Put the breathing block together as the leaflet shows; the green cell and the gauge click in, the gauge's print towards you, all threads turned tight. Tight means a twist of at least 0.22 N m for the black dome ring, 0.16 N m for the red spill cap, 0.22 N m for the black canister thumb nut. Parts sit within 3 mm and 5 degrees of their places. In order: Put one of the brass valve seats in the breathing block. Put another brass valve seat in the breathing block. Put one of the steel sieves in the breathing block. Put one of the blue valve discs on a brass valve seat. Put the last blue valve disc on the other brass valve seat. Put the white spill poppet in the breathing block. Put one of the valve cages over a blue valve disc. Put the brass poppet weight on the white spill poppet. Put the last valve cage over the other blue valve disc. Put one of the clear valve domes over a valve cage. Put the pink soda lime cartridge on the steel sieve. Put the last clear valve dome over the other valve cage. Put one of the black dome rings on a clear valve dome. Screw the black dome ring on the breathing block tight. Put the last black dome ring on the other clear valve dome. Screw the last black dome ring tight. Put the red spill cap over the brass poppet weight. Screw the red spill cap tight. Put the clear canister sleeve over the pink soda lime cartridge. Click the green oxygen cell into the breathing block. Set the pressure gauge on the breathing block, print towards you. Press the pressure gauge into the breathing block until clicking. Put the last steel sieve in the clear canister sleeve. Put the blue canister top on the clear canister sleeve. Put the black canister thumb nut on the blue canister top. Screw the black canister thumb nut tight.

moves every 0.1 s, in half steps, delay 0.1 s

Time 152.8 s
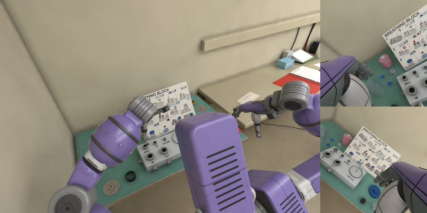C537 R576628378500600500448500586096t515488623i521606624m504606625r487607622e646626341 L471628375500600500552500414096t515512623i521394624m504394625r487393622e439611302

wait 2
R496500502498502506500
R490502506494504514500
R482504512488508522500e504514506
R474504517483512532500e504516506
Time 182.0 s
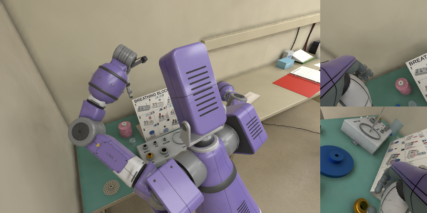C537 R565715505500600500413500450016t517525607i517569607m506543574r490540566e597654450 L451607425500600500565500424096t515512623i521394624m504394625r487393622e432604357

hold
R498510500
R498520500
R498532498500502498500
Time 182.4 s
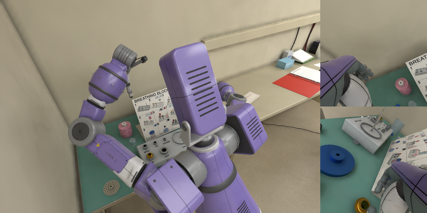C537 R565716504500600500414500449016t517525607i517569607m506543574r490540566e596654450 L451607425500600500564500424096t515512623i521394624m504394625r487393622e432604357

R500536498
R500534500
R500526500
R500514500
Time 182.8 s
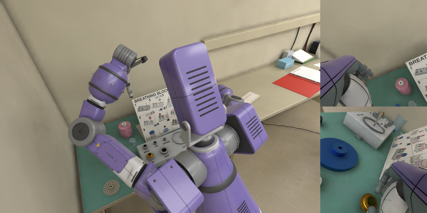C537 R565723504501600500413501450016t517525607i517569607m506543574r490540566e594657450 L451607425500600500564500424096t515512623i521394624m504394625r487393622e432604357

hold
R500500500
Rt500503499i500497500
Rt500505499i500495500
hold
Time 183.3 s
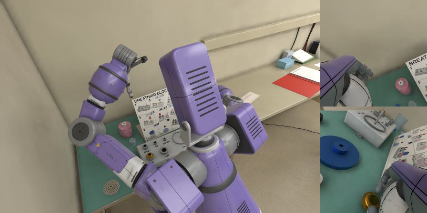C537 R565724504501600500413501450014t517526606i517568608m506543574r490540566e593658450 L451607425500600500564500424096t515512623i521394624m504394625r487393622e432604357

Ri501495500
Rt500498500i500499500
Rt501501499i501497498m500500498r500500499
Rt501504498i501495497m500500497r500500497
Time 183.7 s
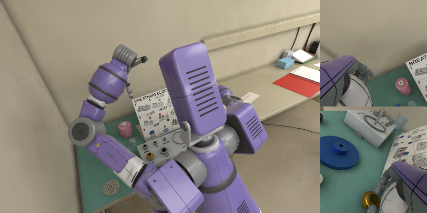C537 R565724504501600500413501450012t517527606i518565608m506543574r490540566e593658450 L451607425500600500564500424096t515512623i521394624m504394625r487393622e432604357

Rm500500497
Rt500506498i501493498m500500497r500500497
Rm500500497r500500497
Rm500500497r500500497
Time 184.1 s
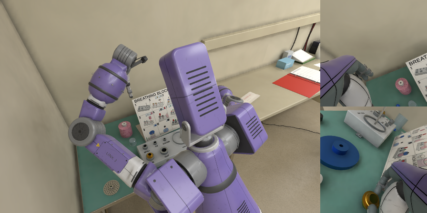C537 R565724504501600500413501450011t517528606i518565608m506544570r490540563e593658450 L451607425500600500564500424096t515512623i521394624m504394625r487393622e432604357

R500498500i501493497m500500497r500500497
R500494500
R498480500m500500497r500501497
R492464496
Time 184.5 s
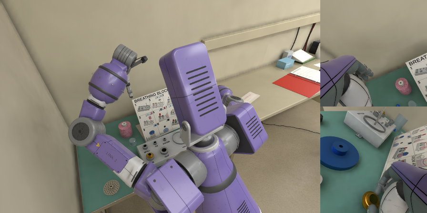C537 R565723504501600500413501450011t517528607i517565608m506544567r490540559e593658450 L451607425500600500564500424096t515512623i521394624m504394625r487393622e432604357

R470454481500504500500m500500497
R443456463500506500500m500501498r500501499e558476481
R423466448500506502500
R411476442500506502500
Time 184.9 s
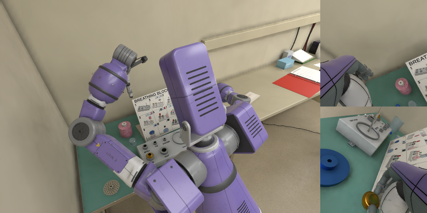C537 R557715499501600501412502452012t517528607i517565608m506544563r490542557e601654448 L451607425500600500565500424096t515512623i521394624m504394625r487393622e432604357

R407480440500506502500m500501499r499501499
R407482440498506502500 L500500500
R407480440498508502500
R407480440
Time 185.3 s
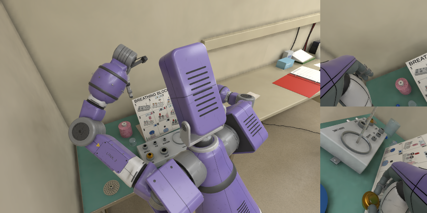C537 R539711487501600500410501456012t517528607i517565608m506545563r489543556e606653446 L451607425500600500565500424096t515512623i521394624m504394625r487393622e432604357

R405480438500506500500
R409480436500506500500e480504510
R411478434500508502500e476504510
R415476434500508502500e472504513
